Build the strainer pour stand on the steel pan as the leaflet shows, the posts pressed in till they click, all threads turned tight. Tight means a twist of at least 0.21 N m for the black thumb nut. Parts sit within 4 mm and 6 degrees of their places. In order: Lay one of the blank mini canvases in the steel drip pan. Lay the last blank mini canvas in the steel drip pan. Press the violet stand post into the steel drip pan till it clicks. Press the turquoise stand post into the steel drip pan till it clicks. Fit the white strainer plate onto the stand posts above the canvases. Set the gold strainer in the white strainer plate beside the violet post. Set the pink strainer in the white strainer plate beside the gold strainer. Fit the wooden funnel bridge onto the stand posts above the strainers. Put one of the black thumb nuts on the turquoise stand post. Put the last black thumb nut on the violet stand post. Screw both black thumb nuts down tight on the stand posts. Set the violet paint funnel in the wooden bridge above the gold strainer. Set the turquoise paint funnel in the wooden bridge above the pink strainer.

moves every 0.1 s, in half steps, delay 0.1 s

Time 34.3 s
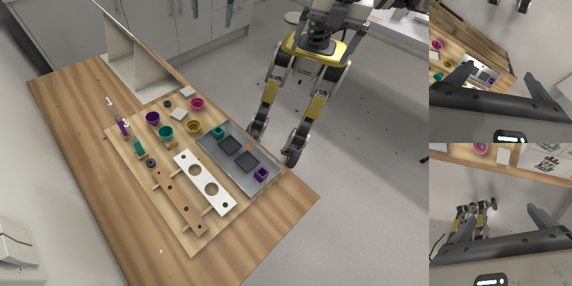C556 R499588433500600500410500544110e490545504 L566577370500600500590500456110e635539356

hold
B504500502
B514500509
B527500518
B540501526
B550502531
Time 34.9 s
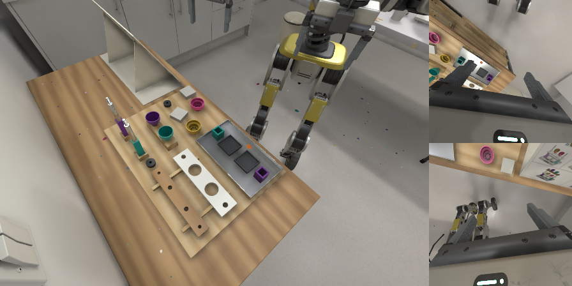C556 R495588418500600500408500540110e483545488 L566577359500600499592500460110e635539347

B557502535
R500500497 B560502538
L501500499 B559502538
B556502536
B549502532
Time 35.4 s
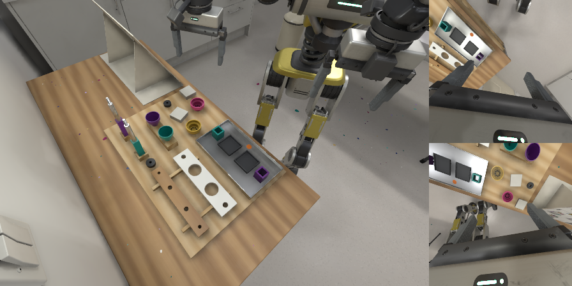C556 R490588372500600500404500526110e468544440 L569577323500600500596500474110e639539322

B539501526
L500500503 B528500518
L498498504 B515500509
hold
R501498504
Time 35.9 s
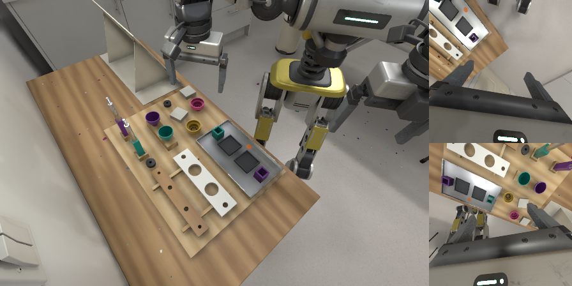C556 R490588352500600500402500521110e464544419 L571577308500600500598500479110e641539311

hold
hold
hold
hold
hold
B500500498
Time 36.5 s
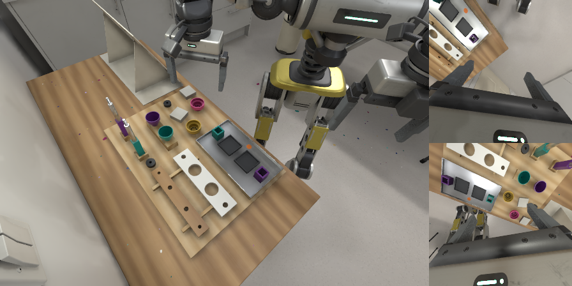C556 R490588353500600500402500521110e464545419 L572577309500600500598500479110e641539312

B500500490
B500500480
R498500501 L498500501 B500500469
B500500460
L499500501 B500500451
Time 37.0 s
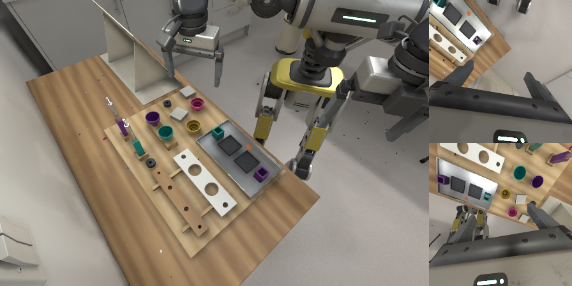C556 R487588361500600500404500528110e466545431 L564577311500600500596500472110e632539308

B500500443
R500500503 B500500436
B500500431
L499500502 B500500427
B500500424
